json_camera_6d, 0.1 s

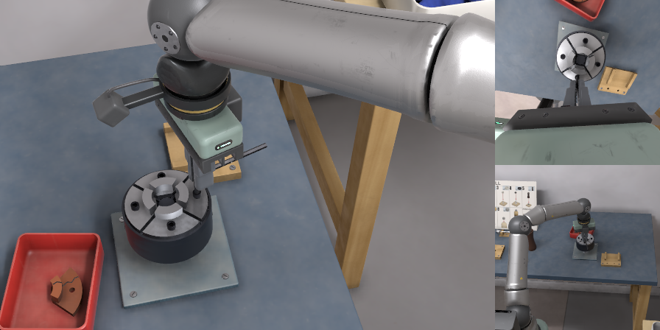R -53 10 810, -1 63 77, -50 -67 54, 4. Camera 768, 1 -64 -77
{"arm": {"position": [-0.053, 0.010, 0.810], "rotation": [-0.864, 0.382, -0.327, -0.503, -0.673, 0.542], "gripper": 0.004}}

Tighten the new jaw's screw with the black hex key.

{"arm": {"position": [-0.053, 0.010, 0.810], "rotation": [-0.873, 0.370, -0.317, -0.487, -0.683, 0.544], "gripper": 0.000}}
